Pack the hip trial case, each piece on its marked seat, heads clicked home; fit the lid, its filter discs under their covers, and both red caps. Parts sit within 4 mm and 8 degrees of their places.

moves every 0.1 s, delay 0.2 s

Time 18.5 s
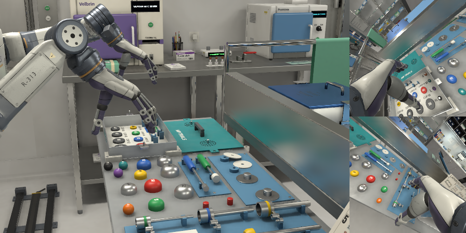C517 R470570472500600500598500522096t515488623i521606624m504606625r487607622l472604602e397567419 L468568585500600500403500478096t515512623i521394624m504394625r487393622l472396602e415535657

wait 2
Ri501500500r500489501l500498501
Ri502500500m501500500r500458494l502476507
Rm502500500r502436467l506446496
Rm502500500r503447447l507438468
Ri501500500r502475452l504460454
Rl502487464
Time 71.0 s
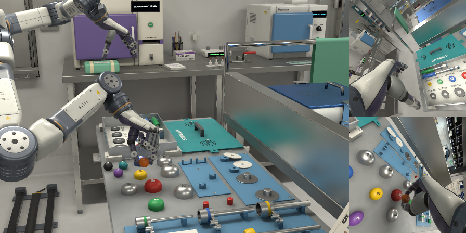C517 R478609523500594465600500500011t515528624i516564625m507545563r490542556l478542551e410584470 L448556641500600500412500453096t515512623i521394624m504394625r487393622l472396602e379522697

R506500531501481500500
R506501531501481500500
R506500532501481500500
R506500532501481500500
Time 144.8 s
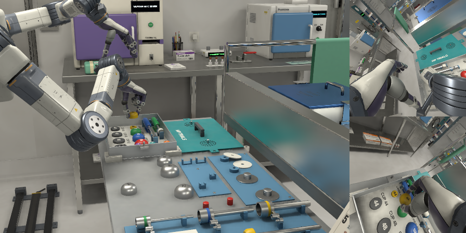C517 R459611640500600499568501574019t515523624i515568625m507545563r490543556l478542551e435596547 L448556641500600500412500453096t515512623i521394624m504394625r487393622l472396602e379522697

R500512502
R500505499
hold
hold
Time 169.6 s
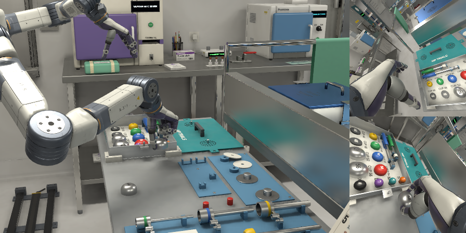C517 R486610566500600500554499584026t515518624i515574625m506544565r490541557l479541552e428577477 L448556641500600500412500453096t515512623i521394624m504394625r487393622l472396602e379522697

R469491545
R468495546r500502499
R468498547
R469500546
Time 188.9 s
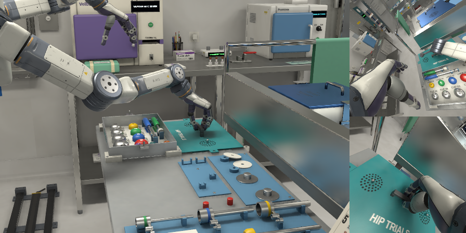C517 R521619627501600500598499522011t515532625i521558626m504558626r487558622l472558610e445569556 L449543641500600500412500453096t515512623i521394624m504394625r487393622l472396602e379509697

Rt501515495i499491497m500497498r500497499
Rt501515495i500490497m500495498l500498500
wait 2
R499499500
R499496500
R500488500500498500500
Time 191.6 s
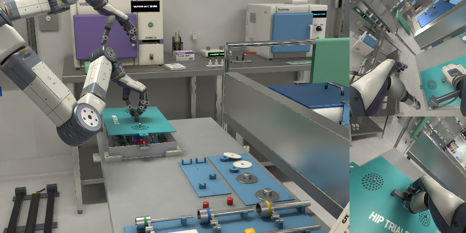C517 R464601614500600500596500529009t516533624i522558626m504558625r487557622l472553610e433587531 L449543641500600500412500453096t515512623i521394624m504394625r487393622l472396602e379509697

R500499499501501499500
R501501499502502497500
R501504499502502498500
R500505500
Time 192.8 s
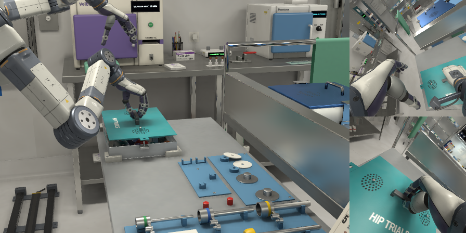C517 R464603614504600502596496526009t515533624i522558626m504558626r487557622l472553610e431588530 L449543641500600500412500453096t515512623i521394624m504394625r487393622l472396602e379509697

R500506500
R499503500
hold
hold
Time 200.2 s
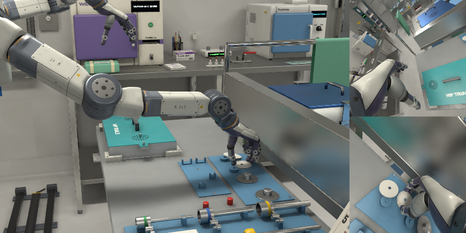C517 R550624556500600500592500538041t515519624i524574625m506576625r490540563l479539558e451564520 L448543641500600500412500453096t515512623i521394624m504394625r487393622l472396602e379509697

Rr500500497l500500498
Rl500501498
R500501500
R500499500r500501499l500501499
R500495499
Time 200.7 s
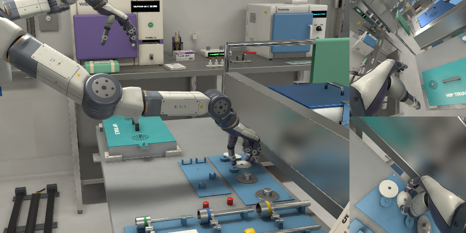C517 R550624556500600500592500538039t515520624i524572625m506576625r490540559l479539554e451564520 L448543641500600500412500453096t515512623i521394624m504394625r487393622l472396602e379509697

R500491499
R500487500r499501499l500501499
R499483502
R489474505
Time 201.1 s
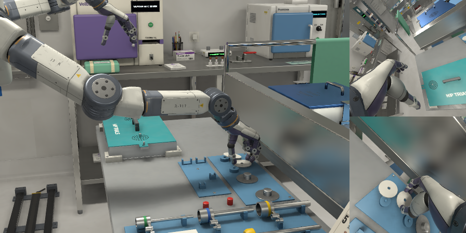C517 R550623555500600500592500538039t515520624i524572625m506576625r490541559l479540553e451564518 L449543641500600500412500453096t515512623i521394624m504394625r487393622l472396602e379509697

R477466509e491502471
R463470514500499500500e486505466
R453480518
R448489521
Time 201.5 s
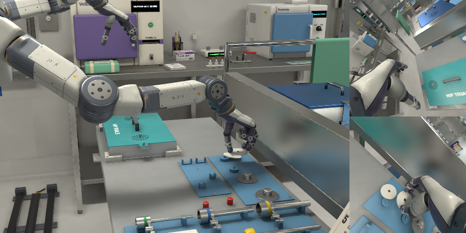C517 R547614557500600500592500538039t515520624i524572625m506576625r490541558l478541552e449565511 L449543641500600500412500453096t515512623i521394624m504394625r487393622l472396602e379509697

R448493522
R448497523500500501500
R447499522
R446500522
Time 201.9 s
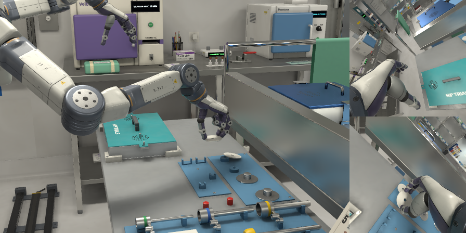C517 R525605565501600500592499539039t515520624i524572625m506576625r490541558l478541552e442569500 L448543641500600500412500453096t515512623i521394624m504394625r487393622l472396602e379509697

R446501522
R447501522
R448501522
R447502522
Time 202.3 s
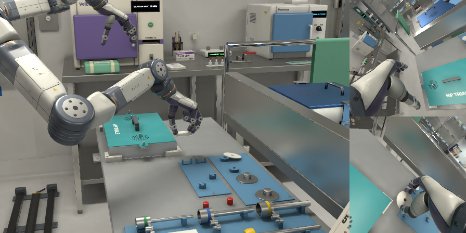C517 R503605574501600500592499539039t515520624i524572625m506576625r490541558l478541552e436573495 L448543641500600500412500453096t515512623i521394624m504394625r487393622l472396602e379509697

R449502522
R456503519
R463504515
R478504509e497505504
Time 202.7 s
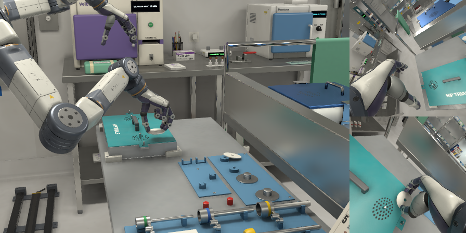C517 R481605583501600500592499539039t515520624i524572625m506576625r490541558l478541552e431579497 L448543641500600500412500453096t515512623i521394624m504394625r487393622l472396602e379509697

R490504504
hold
hold
R500500500
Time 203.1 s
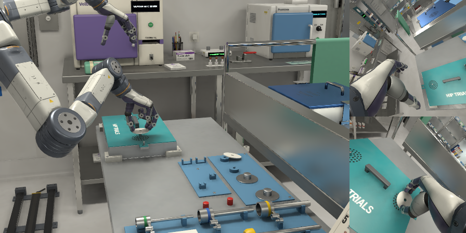C517 R470607587501600500592499539039t515520624i524572625m506576625r490541558l478541552e429582499 L448543641500600500412500453096t515512623i521394624m504394625r487393622l472396602e379509697

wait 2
R500501501502500501500
R501502502503500502500
R501503501
R500504500501500500500
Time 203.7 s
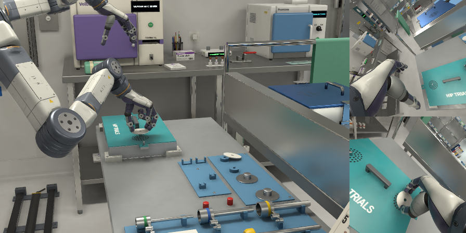C517 R470607587500600501592500539039t515520624i524572625m506576625r490541558l478541552e429582499 L448543641500600500412500453096t515512623i521394624m504394625r487393622l472396602e379509697

R500507500
R500509500
R500509500r500501499
R500508500
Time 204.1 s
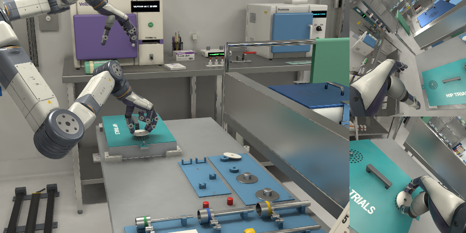C517 R470609588499600503592500539039t515520624i524572625m506576625r490541558l478541552e428582498 L448543641500600500412500453096t515512623i521394624m504394625r487393622l472396602e379509697

Rt500502500i500502501m500499500r500500501l501499501
Rt500496500i500507501m500503500r501497503l500499502
R500500500t500492500i500510501m500506500r500500505l500499504
Rt500491500i500509500m500506500r500499504l500499503
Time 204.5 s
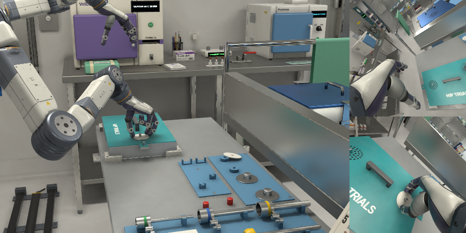C517 R470612588499600503592500539039t515520624i524571625m506576625r490542557l478541552e426583498 L448543641500600500412500453096t515512623i521394624m504394625r487393622l472396602e379509697

Rt500494500m500504500r500500503
Rr500500502l500500502
Rr500500502
Rr500500502
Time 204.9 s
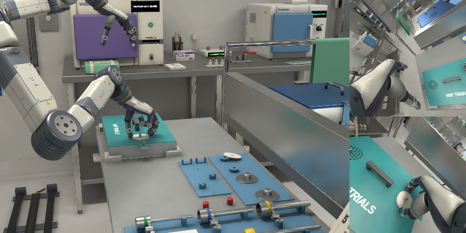C517 R470612588499600503592500539055t515512625i524582625m506582625r490540562l478540556e426583498 L448543641500600500412500453096t515512623i521394624m504394625r487393622l472396602e379509697

Rr500500502l501500502
Rr500500502
hold
Rl500499501
R501498500
R503487500500501500500
R508474499499502500500t500501500i500499500
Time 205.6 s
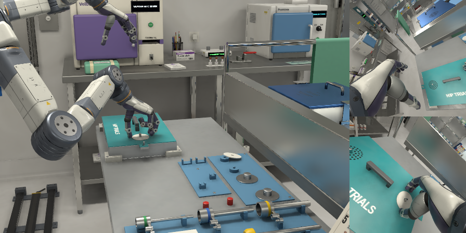C517 R470612588499600503592500539056t515511624i524582625m506582625r490540566l479539559e426583498 L448543641500600500412500453096t515512623i521394624m504394625r487393622l472396602e379509697

R521468496498504501500
R537469492498508502500
R547476489496512502500
R552484488495515503500
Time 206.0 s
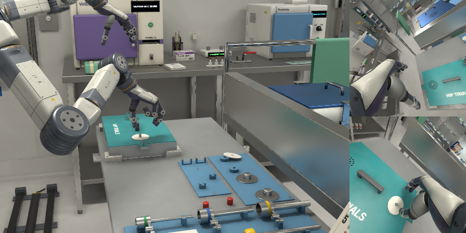C517 R476602586498600502594501534055t515511624i524582625m506582625r490540566l478539560e431581500 L448543641500600500412500453096t515512623i521394624m504394625r487393622l472396602e379509697

R553491488494517503500
R552495488494517503500
R551497488494518502500
R551499488494519502500
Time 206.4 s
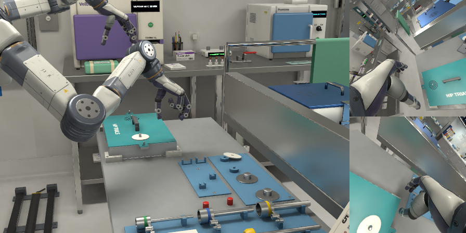C517 R498595581493600495599507513055t515512624i524582625m506582625r490540566l478539560e440576509 L448543641500600500412500453096t515512623i521394624m504394625r487393622l472396602e379509697

R551500489494518502500
R552500488494518502500
R553500488494517502500
R552501488494515502500
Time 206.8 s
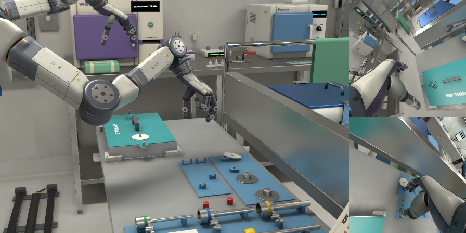C517 R519595576486599490598512486055t515512625i524582625m506582625r490540566l478539560e449569522 L448543641500600500412500453096t515512623i521394624m504394625r487393622l472396602e379509697

R546501490495512501500
R539500491497509500500
R527500493498506499500
R515500495
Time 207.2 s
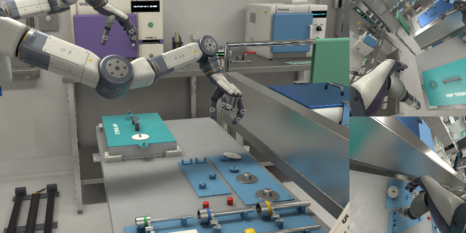C517 R539595572480597486593515465055t515512625i524582625m506582625r490540566l478539560e457555539 L449543641500600500412500453096t515512623i521394624m504394625r487393622l472396602e379509697

R506501498
R502500499499500499500
hold
hold
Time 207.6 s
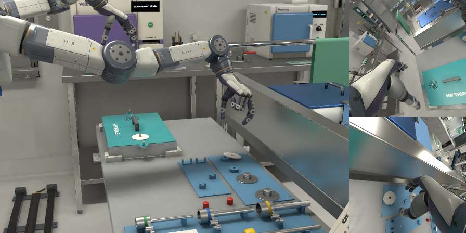C517 R545595570480597486591514462055t515512625i524582625m506582625r490540566l478539560e459547547 L448543641500600500412500453096t515512623i521394624m504394625r487393622l472396602e379509697

hold
hold
R500502500 L500501500
R500507500e501505499 L500507500e500506500
R500515500e501513499 L500515500e500515500
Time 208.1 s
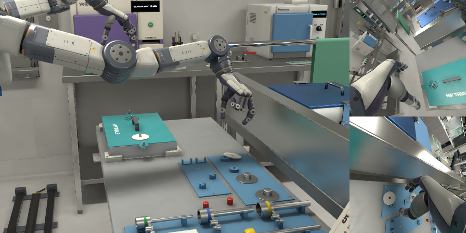C517 R545595570480597485591513461055t515512625i524582625m506582625r490540566l478539560e459547547 L448543641500600500412500453096t515512623i521394624m504394625r487393622l472396602e379509697

R501522500e500520500 L500522500e500522500
R501527500e500523501 L501527500e500525500
R501525500e500523500 L501526500e500524500
R500524500e500523500 L500523500e500523500
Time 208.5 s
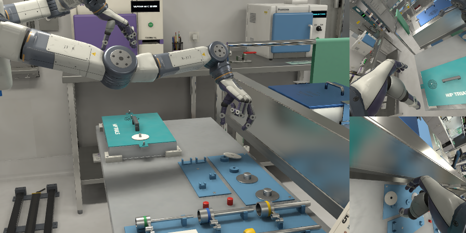C517 R545601570480597485591513461055t515512625i524582625m506582625r490540566l478539560e459552547 L448549641500600500412500453096t515512623i521394624m504394625r487393622l472396602e379515697

R500523500e500523500 L499522500e500523500
R499522500e500523500 L499522500e500523500
R500517500e500520499 L500517500e500519500
R500511500e501515499 L500510500e500513499
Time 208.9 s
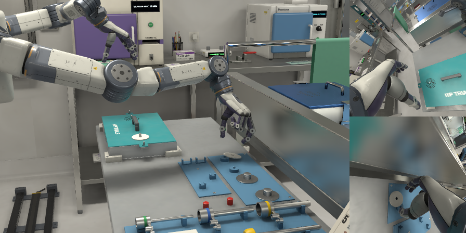C517 R545611570480597485591513461055t515512625i524582625m506582625r490540566l478539560e459561547 L448560641500600500412500453096t515512623i521394624m504394625r487393622l472396602e379525697

L500503500
hold
hold
L500501500
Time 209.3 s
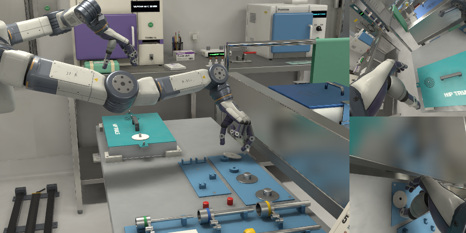C517 R545616570480597485591513461055t515512625i524582625m506582625r490540566l478539560e459568546 L448564641500600500412500453096t515512623i521394624m504394625r487393622l472396602e379531697

hold
R500501499501500499500
R499501498502500497500
R499505498502500497500
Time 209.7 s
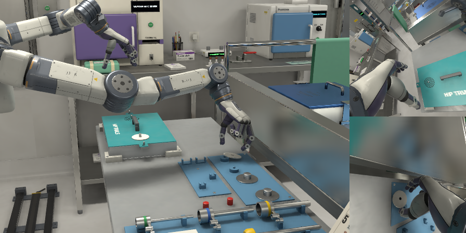C517 R545616570480597485591513461055t515512625i524582625m506582625r490540566l478539560e459567546 L448564641500600500412500453096t515512623i521394624m504394625r487393622l472396602e379531697

R499511499
R500514500
R500514501
R500510500
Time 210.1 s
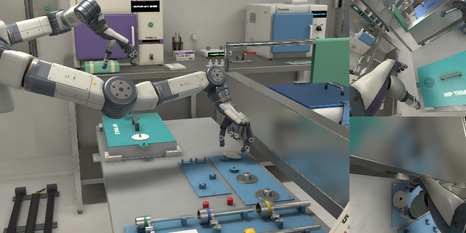C517 R545618570483598488592511462055t515512625i524582625m506582625r490540566l478539560e458571543 L448564641500600500412500453096t515512623i521394624m504394625r487393622l472396602e379531697

R500506500
R500503500
hold
Rt500501500i500499500m500499500
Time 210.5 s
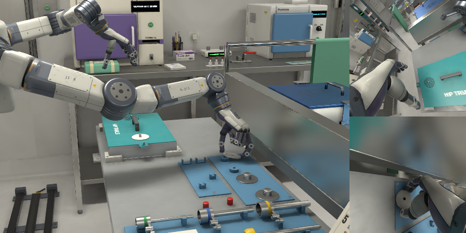C517 R545623570483598488592511462055t515512625i524582625m506582625r490540566l478539560e458572544 L448564641500600500412500453096t515512623i521394624m504394625r487393622l472396602e379531697

Rt500505500i500495500m500495500
hold
Rt500505500i500495500m500495500
Rt500499500i500495500m500495500
Rt500502500i500499500m500499500
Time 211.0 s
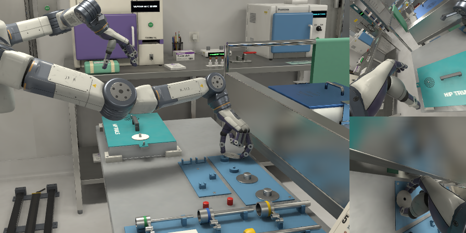C517 R545623570483598488592511462048t515515625i524578625m506578625r490540566l478539560e458573544 L448564641500600500412500453096t515512623i521394624m504394625r487393622l472396602e379531697

Rt501507499i500498499m500498499r500500498l501500498
Rr500500497
Rt501508499i499497499m500497499l501500497
Rt500506499i499497500m500496500r500500497l501500497
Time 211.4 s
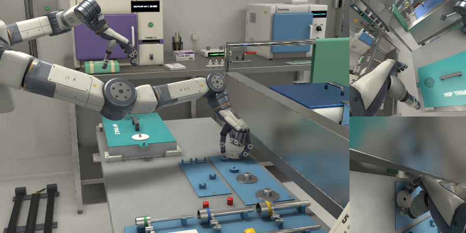C517 R545623570483598487592511462044t515517624i524575625m506576625r490540565l479539559e458572544 L448564641500600500412500453096t515512623i521394624m504394625r487393622l472396602e379531697

Rr500500497
Rl500500498
R500500500r500500497l500500498
R500499500l500500498
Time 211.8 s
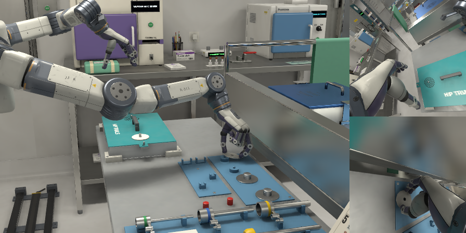C517 R545623570483598488592511462040t515520624i523574625m506576625r490540561l479539556e458572544 L448564641500600500412500453096t515512623i521394624m504394625r487393622l472396602e379531697

R500496500r500501497l500501498
R500492500
R500489500
R500487500r500501498l500501498
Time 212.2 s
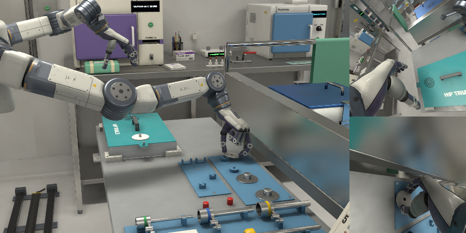C517 R545622570483598487592511462040t515520624i523574625m506576625r490540559l479540553e458572544 L448564641500600500412500453096t515512623i521394624m504394625r487393622l472396602e379531697

R496478503
R490465509500498499500
R479462517501496499500r499501499l500501499
R468470525501493500500
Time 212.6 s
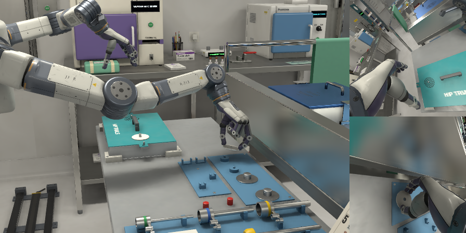C517 R544614571483598488592511462040t515520624i523574625m506576625r491541557l478541551e458571543 L449564641500600500412500453096t515512623i521394624m504394625r487393622l472396602e379531697

R462482530501491500500
R460490533502489500500
R458494535503487500500
R458496535503486500500e492515497
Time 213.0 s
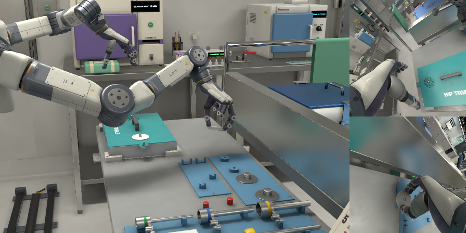C517 R531602581487598487596509472040t515520624i523574625m506576625r490542556l478542551e457575538 L448564641500600500412500453096t515512623i521394624m504394625r487393622l472396602e379531697

R457499536503485499500e493514498
R457500535503484499500
R458501535504484500500
R459501535504484500500
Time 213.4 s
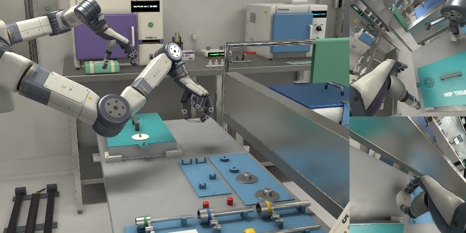C517 R513601596491599489599508493040t515520624i523574625m506576625r490542556l478542551e454582537 L448564641500600500412500453096t515512623i521394624m504394625r487393622l472396602e379531697

R458501535504483499500
R458500534503484499500
R458500534503484499500
R459501534503485499500
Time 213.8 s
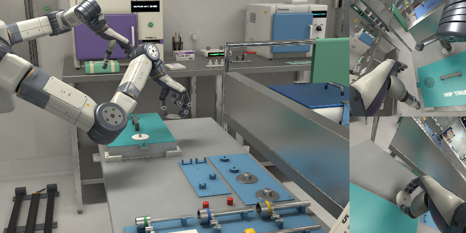C517 R495601610495600493598506517040t515520624i523574625m506576625r490542556l478542551e450589539 L448564641500600500412500453096t515512623i521394624m504394625r487393622l472396602e379531697

R459501534503486499500
R459502534503486499500e493506515
R459503534503487499500e492505516
R460505534503489500500e496500515
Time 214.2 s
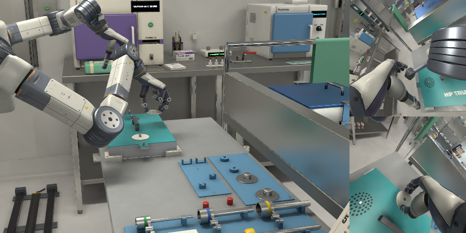C517 R478601625499600496592503538040t515520624i523574625m506576625r490542556l478542551e446593544 L448564641500600500412500453096t515512623i521394624m504394625r487393622l472396602e379531697

R469504525502492500500e501495510
R487502511e503496503
Re501499500
hold
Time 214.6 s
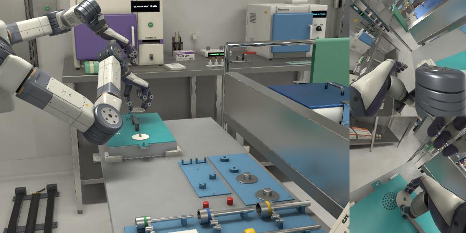C517 R463603637500600499586500551040t515520624i523574625m506576625r490542556l478542551e445593550 L448564641500600500412500453096t515512623i521394624m504394625r487393622l472396602e379531697

R500500500
hold
hold
hold
